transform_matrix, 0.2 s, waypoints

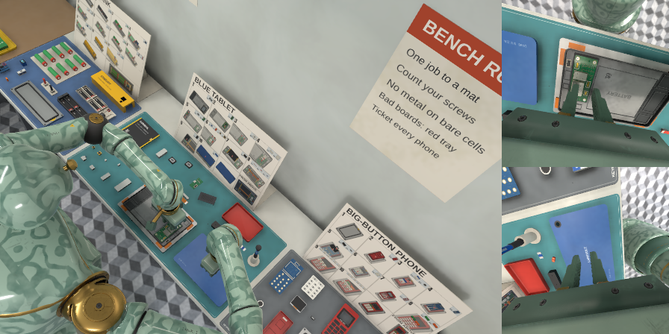R 404 -288 86, 0 0 -100, -100 1 0, 19. L 407 -64 33, 0 -1 -100, 1 100 -1, 25. Base. Camera 57 -499 1282, 48 27 -84, 68 -72 15
right matrix: -0.006 -1.000 0.002 0.404 -1.000 0.006 0.001 -0.288 -0.001 -0.002 -1.000 0.086; gripper: 0.019
left matrix: -1.000 0.009 -0.001 0.407 0.009 1.000 -0.006 -0.064 0.001 -0.006 -1.000 0.033; gripper: 0.025
base: 0.000 0.000 0.000

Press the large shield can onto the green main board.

right matrix: -0.004 -1.000 0.004 0.403 -1.000 0.004 0.000 -0.288 0.000 -0.004 -1.000 0.086
left matrix: -1.000 0.009 -0.002 0.408 0.009 1.000 -0.004 -0.062 0.002 -0.004 -1.000 0.030
